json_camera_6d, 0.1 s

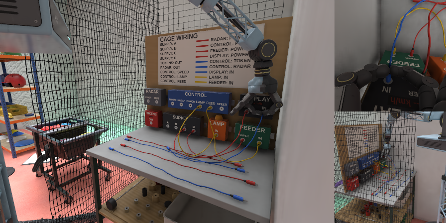R 432 14 806, 14 96 25, -86 -1 50, 0, tips 0 -13 159, 30 127 155, 0 8 161, -30 125 157. Base. Camera 390, 0 -98 -22
{"arm": {"position": [0.432, 0.014, 0.806], "rotation": [-0.484, 0.289, -0.826, -0.864, -0.007, 0.504], "gripper": 0.000, "thumb": [0.000, -0.013, 0.159], "index": [0.030, 0.127, 0.155], "middle": [0.000, 0.008, 0.161], "ring": [-0.030, 0.125, 0.157]}, "base": [0.000, 0.000, 0.000]}

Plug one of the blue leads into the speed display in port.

{"arm": {"position": [0.431, 0.013, 0.805], "rotation": [-0.482, 0.292, -0.826, -0.865, -0.007, 0.502], "gripper": 0.000, "thumb": [0.000, -0.013, 0.158], "index": [0.030, 0.125, 0.156], "middle": [0.000, 0.012, 0.160], "ring": [-0.030, 0.125, 0.157]}, "base": [0.000, 0.000, 0.000]}
